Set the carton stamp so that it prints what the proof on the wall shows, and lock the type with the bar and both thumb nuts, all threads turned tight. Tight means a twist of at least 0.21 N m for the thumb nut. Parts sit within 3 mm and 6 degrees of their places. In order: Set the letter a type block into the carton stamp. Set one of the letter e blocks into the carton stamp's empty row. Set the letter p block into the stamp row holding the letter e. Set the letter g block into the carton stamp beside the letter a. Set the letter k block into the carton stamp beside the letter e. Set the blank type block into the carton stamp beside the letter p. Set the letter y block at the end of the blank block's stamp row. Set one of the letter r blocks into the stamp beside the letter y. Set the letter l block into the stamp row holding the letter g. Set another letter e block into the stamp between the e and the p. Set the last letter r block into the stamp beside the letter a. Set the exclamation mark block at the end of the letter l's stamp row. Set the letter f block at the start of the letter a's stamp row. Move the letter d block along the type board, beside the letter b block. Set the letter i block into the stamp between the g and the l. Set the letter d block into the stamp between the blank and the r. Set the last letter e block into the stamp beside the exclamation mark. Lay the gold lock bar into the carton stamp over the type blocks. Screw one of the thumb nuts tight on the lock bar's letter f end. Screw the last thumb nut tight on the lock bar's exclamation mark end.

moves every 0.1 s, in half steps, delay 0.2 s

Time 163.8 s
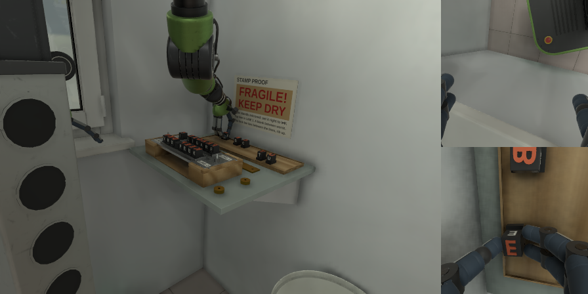C518 R506569509516597517435523428019t500480646i512516647m488517647e482496404 L394565428524594525434534433126t500575645i512426647m488426647e333478369

R502492499t500505498i500497498m500497498
R502472499
R501448497502502499500t500507498i500495498m500495498
R498418489500512500500t500506499i500495499
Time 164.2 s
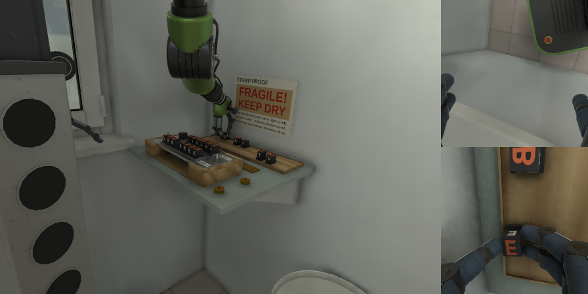C518 R506567510516597517434523428018t500481645i512516647m488516647e482496403 L394565428524594525434534433126t500575645i512426647m488426647e333478369

R495404482500528500500
R490426468500556500500
R486468454498580501500
R484500448498596501500
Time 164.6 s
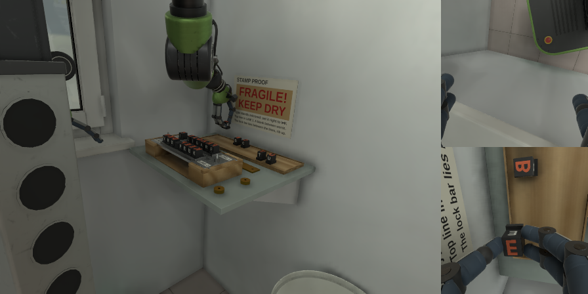C518 R506553507518597515424524439017t500481646i512516647m488516647e481497402 L394565427524594525434534433126t500575645i512426647m488426647e333478369

R486512447498602501500
R485518445500602500500
R486522447500598500500
R490526453500582500500
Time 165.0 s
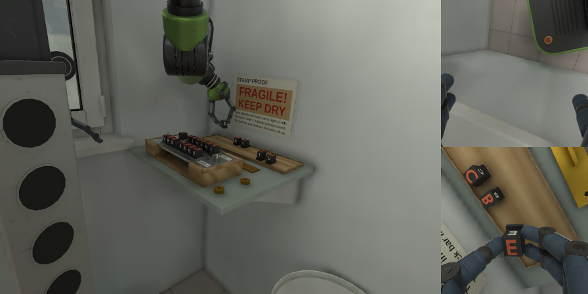C518 R503554498522597503403522491017t500481646i512516647m488516647e478494409 L394565428524594525434534433126t500575645i512426647m488426647e333478369

R494530466497560499500
R497524478497534499500
hold
hold
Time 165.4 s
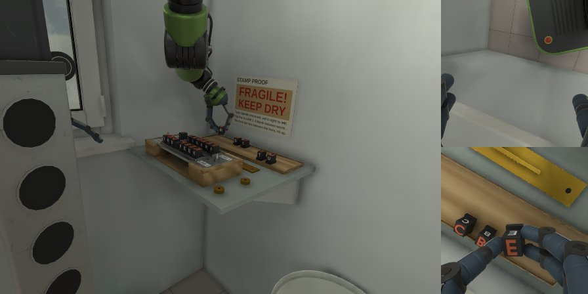C518 R502559491522597493407523530017t500481646i512516647m488516647e478490416 L394565428524594525434534433126t500575645i512426647m488426647e333478369

hold
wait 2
R501520497501502504500
R501538497502504506500
R502550499502504506500
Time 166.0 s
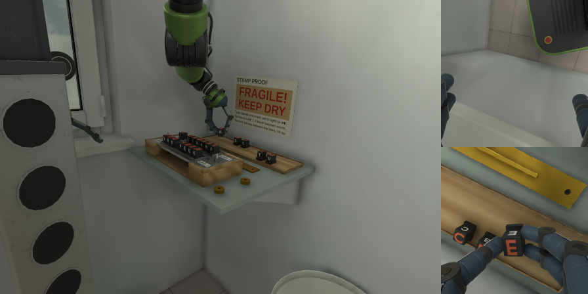C518 R501560491522597493408523531017t500481646i512516647m488516647e478490417 L394565428524594525434534433126t500575645i512426647m488426647e333478369

R499544498
R500528500
R499512498501500502500
hold
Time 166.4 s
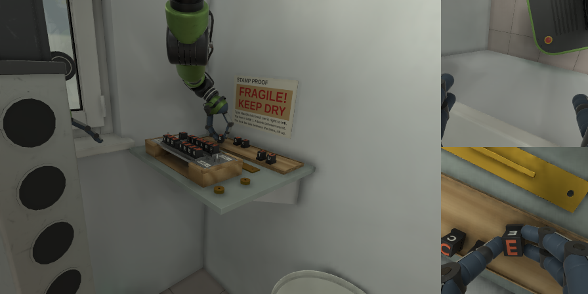C518 R501568491518598493408520533017t500481646i512516647m488516647e478488419 L394565428524594525434534433126t500575645i512426647m488426647e333478369

hold
hold
R501500497
hold
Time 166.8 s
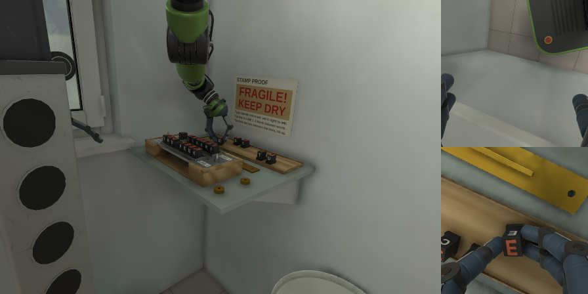C518 R501569491518598493408519533017t500481646i512516647m488516647e479488419 L394565428524594525434534433126t500575645i512426647m488426647e333478369

Rt500503499i500497499m500497499
R501502497t500501500i500500501m500500501
Rt500498500i500502500m500502500
R501498497t500497500i500503500m500503500
R501484497t500496499i500504499m500504499
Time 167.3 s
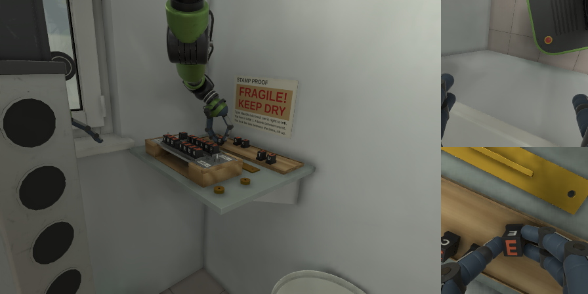C518 R501569491518598493408519533019t500481646i512516648m488517647e479488420 L394565428524594525434534433126t500575645i512426647m488426647e333478369

R501462497t500493500i500509500m500508500
R501446497501488502500t500489500i500513500m500512500
R501438497503464505500i500511500
R502448496503438508500
